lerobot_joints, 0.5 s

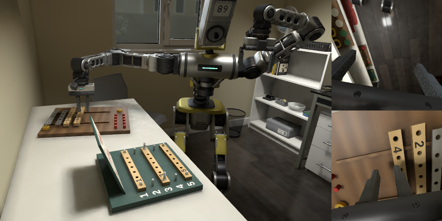R joints 87 110 -86 97 -89 91 -27, 245 -593 83, 0 0 -100, 25 -97 0, 27. L joints 149 42 -108 111 -42 97 -114, 306 153 321, 0 0 -100, 0 100 0, 110. Torso joints 288. Base. Camera 1288 -175 486, -94 -3 -35, -4 100 4
{"right_j1.pos": 86.6, "right_j2.pos": 109.5, "right_j3.pos": -85.9, "right_j4.pos": 96.5, "right_j5.pos": -88.5, "right_j6.pos": 90.9, "right_j7.pos": -27.3, "right_grip.pos": 24, "left_j1.pos": 148.9, "left_j2.pos": 41.7, "left_j3.pos": -107.9, "left_j4.pos": 111.3, "left_j5.pos": -42.2, "left_j6.pos": 97.0, "left_j7.pos": -114.3, "left_grip.pos": 100, "t1.pos": 288.1, "forward.pos": 0.0, "left.pos": 0.0, "turn_left.pos": 0.0}

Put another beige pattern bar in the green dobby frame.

{"right_j1.pos": 85.2, "right_j2.pos": 114.1, "right_j3.pos": -87.0, "right_j4.pos": 92.1, "right_j5.pos": -88.4, "right_j6.pos": 88.6, "right_j7.pos": -35.1, "right_grip.pos": 24, "left_j1.pos": 148.9, "left_j2.pos": 41.7, "left_j3.pos": -107.9, "left_j4.pos": 111.4, "left_j5.pos": -42.2, "left_j6.pos": 97.0, "left_j7.pos": -114.3, "left_grip.pos": 100, "t1.pos": 288.0, "forward.pos": -0.2, "left.pos": 0.0, "turn_left.pos": 0.0}
